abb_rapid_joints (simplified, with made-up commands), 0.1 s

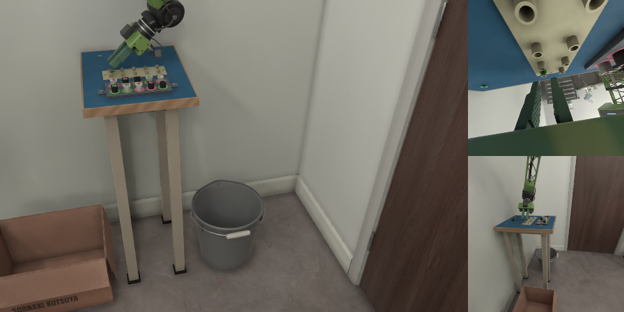R joints 3 74 71 27 79 19, 895 66 828, -59 48 -65, -62 -78 -2, 19. Torso joints 816. Camera -46 -848 1401, 73 37 -58, 47 -88 4
MoveAbsJ [2.9,74.4,70.8,27.1,79.2,18.7], v10, fine, tool0;
g_MoveTo 18.9;
Set_torso [815.6];

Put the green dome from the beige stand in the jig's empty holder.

MoveAbsJ [2.8,74.3,71.1,27.0,78.4,18.7], v20, fine, tool0;
